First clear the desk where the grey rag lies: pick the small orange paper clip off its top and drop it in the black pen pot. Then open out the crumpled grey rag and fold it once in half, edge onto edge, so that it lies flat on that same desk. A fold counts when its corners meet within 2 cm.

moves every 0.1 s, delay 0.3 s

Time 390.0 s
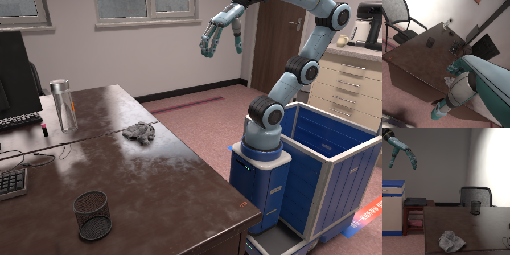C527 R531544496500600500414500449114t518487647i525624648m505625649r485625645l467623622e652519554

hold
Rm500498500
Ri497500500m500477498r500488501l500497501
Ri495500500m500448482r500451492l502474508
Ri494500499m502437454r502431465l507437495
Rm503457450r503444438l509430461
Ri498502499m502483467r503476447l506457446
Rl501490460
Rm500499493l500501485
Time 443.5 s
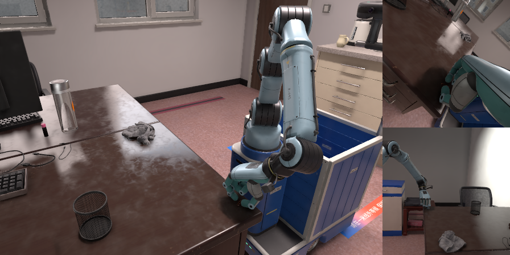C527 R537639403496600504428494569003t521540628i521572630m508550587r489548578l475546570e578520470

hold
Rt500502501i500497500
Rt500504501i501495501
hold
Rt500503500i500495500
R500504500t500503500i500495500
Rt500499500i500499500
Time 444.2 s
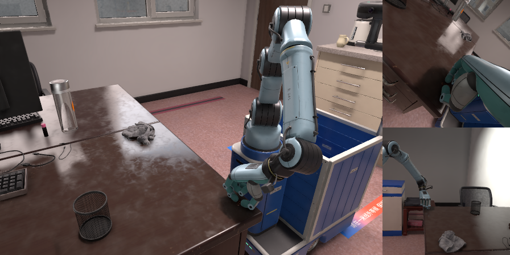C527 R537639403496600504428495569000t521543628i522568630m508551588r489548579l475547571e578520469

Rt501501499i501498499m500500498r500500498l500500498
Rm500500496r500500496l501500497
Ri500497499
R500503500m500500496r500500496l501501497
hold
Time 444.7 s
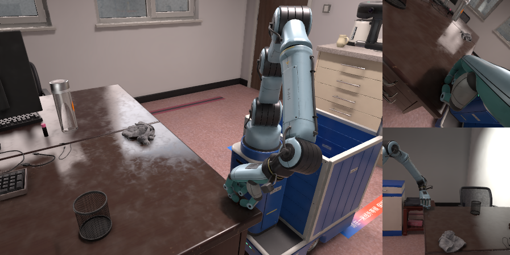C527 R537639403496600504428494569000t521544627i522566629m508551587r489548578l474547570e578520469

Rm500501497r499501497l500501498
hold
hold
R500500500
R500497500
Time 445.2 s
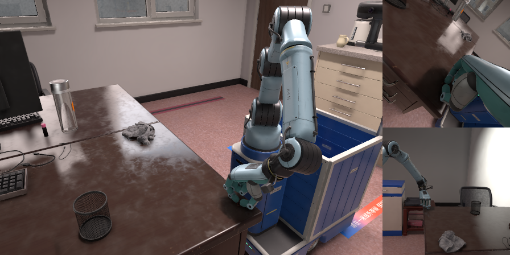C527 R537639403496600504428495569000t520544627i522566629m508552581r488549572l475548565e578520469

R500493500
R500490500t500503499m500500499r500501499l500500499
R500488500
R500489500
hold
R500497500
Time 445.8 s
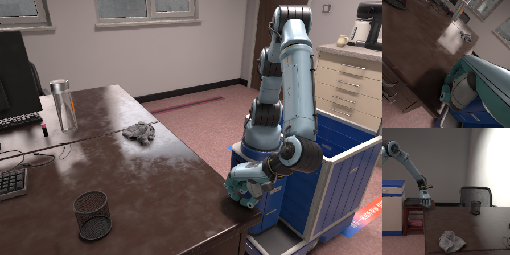C527 R537637403496600504428494569000t521543628i522566629m508552580r488549572l474548565e578519471

hold
hold
R497491500
R493480499
R487465497
R482455495
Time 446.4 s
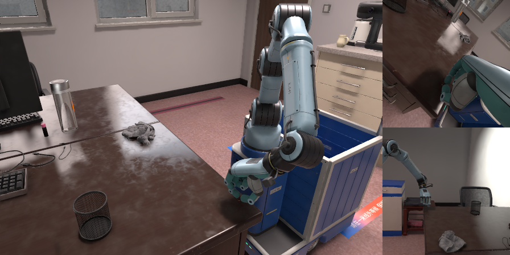C527 R537635403496600504428494569000t521543628i522566629m508552580r488549571l474548564e578518472

R474450493
R466451492
R457460490
R449470487
R443481486
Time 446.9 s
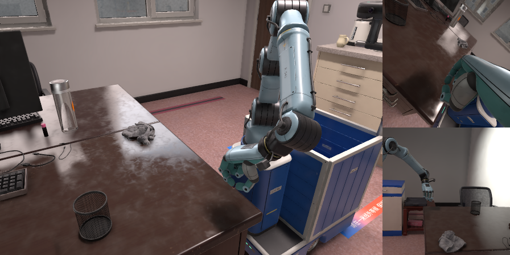C527 R530618401496600504428495569000t521543628i522566629m508552580r488549571l474548564e576514477

R440489485
R439493485
R438496485
R438496485500500501500
R438496485
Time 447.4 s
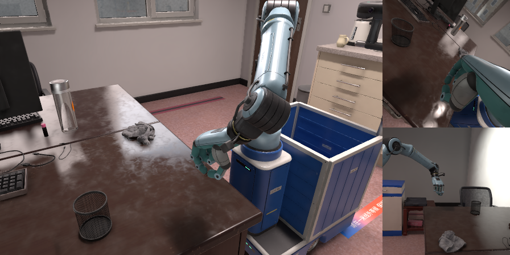C527 R506607395497600504428495569000t521543628i522566629m508552580r488549571l474548564e566517471

R438496485
R438496485500500502500
R439497484
R439497484
R439497485
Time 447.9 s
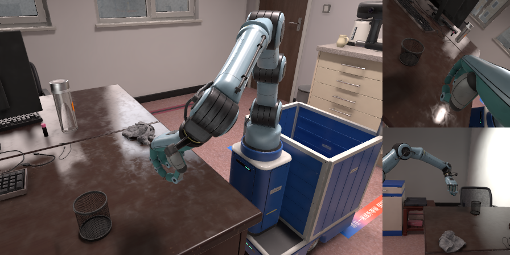C527 R479605389497600505428494569000t521543628i522566629m508552580r488550571l474548564e552526461

R441499486
R449503487
R458508489
R467514491
R472519493
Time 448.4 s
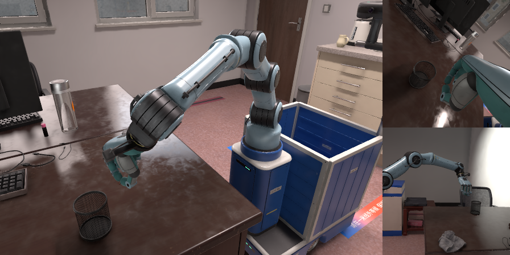C527 R452603382496600505428494569000t521543628i522566629m508552580r488550571l474548564e537540451

R478521494
R483518495
R490510497
R495505499
hold
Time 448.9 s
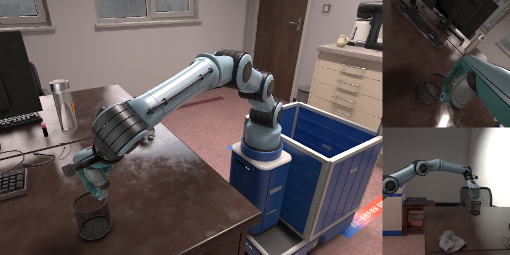C527 R439610378496600505428493569000t521543628i522566629m508552580r488550571l474548564e529551446

hold
hold
Rt500502499i500499499
Rt500501500i500499500
Rt500499500i500501500
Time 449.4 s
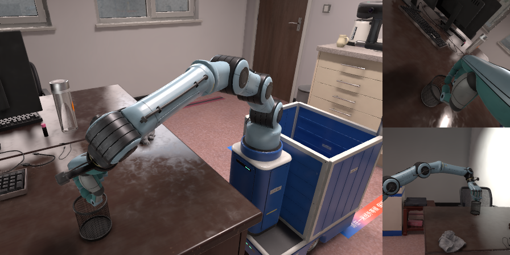C527 R437612378495600505428493569000t521543628i522566629m508552580r488550571l474548564e528552446

hold
Rt500498500i500502500
Rt500496500i499505500m500500503r500500502l500500502
Rt500496500i499506500m499501504r500499505l500500503
Rm499501504r500499505l500500503
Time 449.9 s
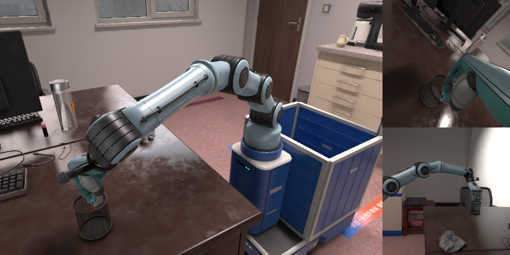C527 R437612378495600505428493569000t520542628i522567630m508552580r488550571l474548564e528552446

Rm500500503r500498504
Rm500500503r500500502l500500502
R500499501t500499500i500501500r500500502
R500492504t500496500i499504500m500500502
R501484509t500493501i499506500l501499501
R501473514t500495500m500499501
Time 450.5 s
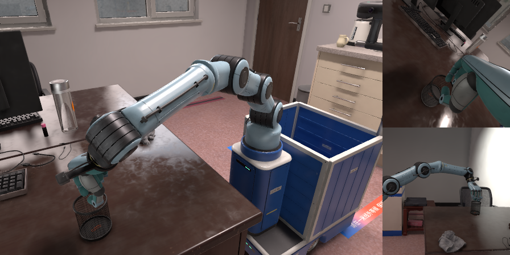C527 R437612378495600505428493569007t520538628i521573630m507553586r488548578l474548569e528552446

R502467517m500499501
R501470516l501499501
R501477513
R501487508
hold
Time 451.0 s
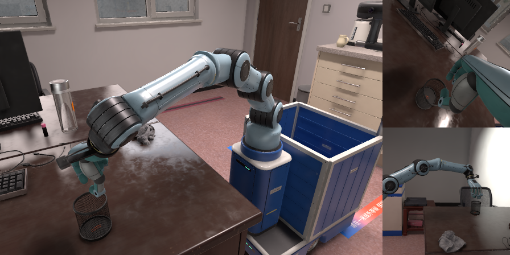C527 R437603383495600504428493569016t520532628i520579630m508552588r488548579l474547570e530545451

hold
hold
hold
hold
Rt500497505i500505506m500500505
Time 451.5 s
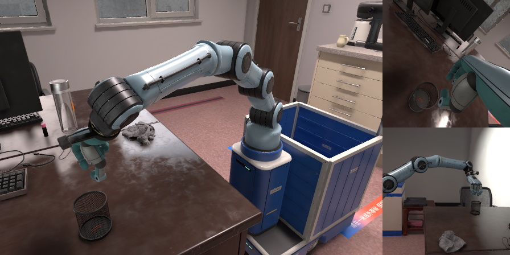C527 R438598386495600505428493569016t520532628i520580630m508552588r488548579l475546571e530543452

Rt500485516i499518517m499506527
Rt500470519i501534518m498533551
Rt499466513i508535509m498562550
Rt499473504i507519502m498560529
Rt498486499i506506500m503539507
Rt499494498i502503499m503516500
Rt499497499
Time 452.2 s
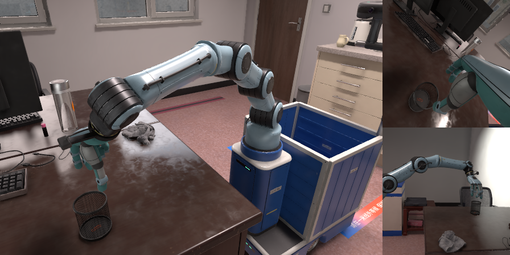C527 R438598386495600505428493569104t519494649i526621649m505609649r488548579l475546571e530543452

hold
hold
hold
R501499510t500508501i501500499m500497500
R502499521500499500500t500512501i501496499m500493500
R504498538t500513501i501494499m500490500
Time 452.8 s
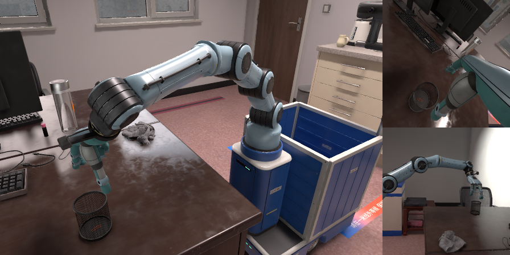C527 R438598386495600505428493569114t518487647i527619650m508624649r488548579l475546571e530543452

R506498550500498499500t500511500i500494498m500490500
R507499560t500510500i500493499m500490500
R508499564499498499500t500510500i500492500m500490500
R508499565t500511500i500490500m500489500
R508498565500498499500t500511500i500490500m500489500
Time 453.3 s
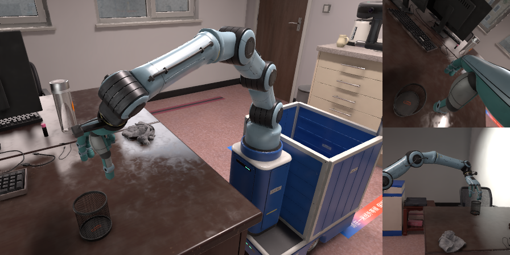C527 R439598402496600504426494567087t518505648i528609649m508611649r488548579l475546571e536530465

R508499565500498499500t500510500i500490500m500489500
R508499565500498499500t500509500i500490500m500490500
R508499565500498499500t500509500i500489500m500490500
R508498565500498499500t500507500i500489500m500490500
R508498565500498499500t500502500i500498500m500498500r500500499
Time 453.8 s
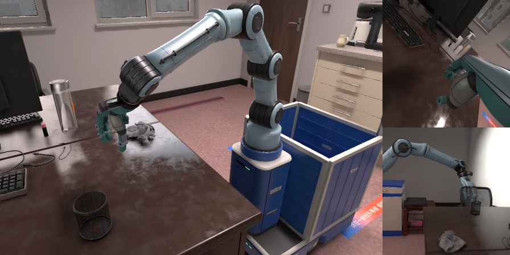C527 R443598430496600503424495565054t518521648i528593649m508593649r488548579l475546571e545516486

R508498565t500499500i500499500m500499500r500500499
R507499564500498500500t500501500i500498500m500497500r499500500
R507499564500498500500t500504499m500497499r500500499
R508499565500498499500t500511498i499495499m500495499r500501497l500501498
R508499565500498499500t500501500i500499500m500499500r501500500l500500501
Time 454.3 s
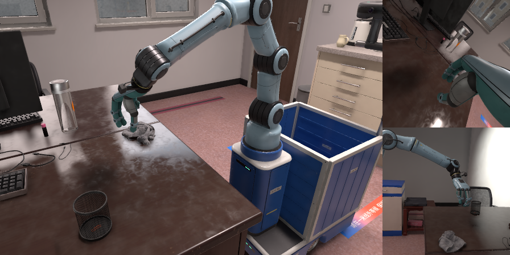C527 R446598459497600502422497563041t518526648i528585649m508585649r488548578l475546571e556508505

R508499565t500504500i500497500m500497500r500500499l500500499
R508499564500498500500t500495501i500502501m500501501r500500502l500500501
R508499564500498499500
R508499565500498499500i500502500
R508499565m500501500
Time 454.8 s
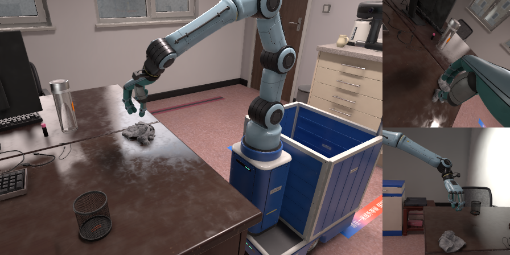C527 R450597488498600501420498560031t518532648i528581649m508581649r488548577l474547570e568503519

R507499564500498500500
R507499562
R507499558500498500500
R506499547
R504499533
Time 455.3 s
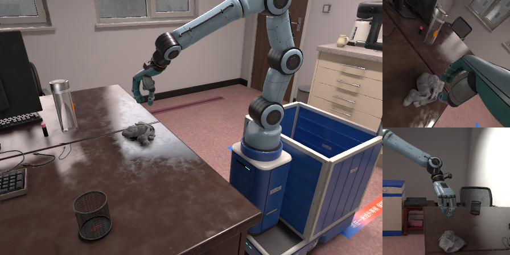C527 R453597516499600500418500558036t518529648i528583649m508583649r488548579l474547571e579502526

R502500518
R501500508
hold
hold
hold
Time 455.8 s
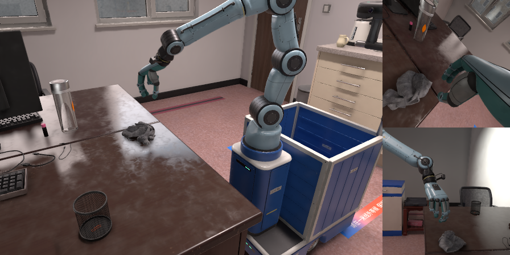C527 R455597530500600500418500557036t518529648i528583649m508583649r488548579l474547571e583501528

R500502498501503500500t500502500i500498500m500498500
R501506496501507500500t500501500i500499500m500499500
R501510493502513500500t500506499i500498499m500497499r500500499l501500499e486499497
R501514491502517501500t500501500i500499500m500498500r500499500l501500500
R501516489503520501500t500501500m500499500
R501516489503522502500t500506499i500497500m500497499r500500499l500500499
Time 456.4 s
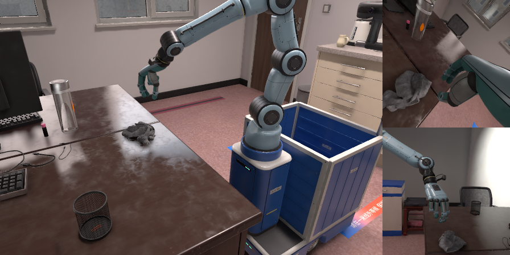C527 R455599529499600501422499563033t518531648i528581649m508581649r488548578l475547571e581502527

R501517488504523502500t499500500i500499500m500499500r500501500l500500501
R501518489504523502500t500501500i500499500m500499500l500500501
R501518489504522502500t500506499i500497499m500497499r500500498l500500499
R501517489503522501500t500499500i500499500m500500501r500500501l500499500
R501517490503522501500m500501501r500500501
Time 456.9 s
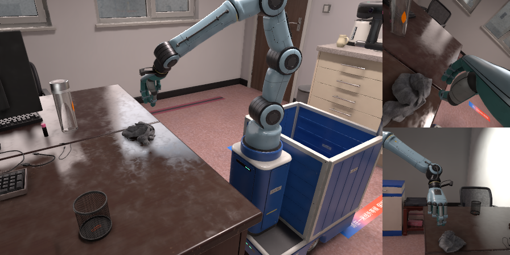C527 R455606524498600506447493584027t518534648i528579649m508579649r488548578l475547571e571503524

R501516490503522501500i500501501l500500501
R501515492503522501500
R501516492503521501500
R501521493502516501500
R500528494501510501500
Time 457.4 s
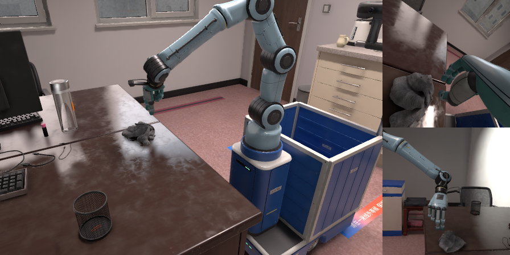C527 R456613520498599512478488597028t518533648i528578649m508578649r488548579l474546571e557507517

R500533498
R500534501500502500500
R500528503
R500522503
R500512502
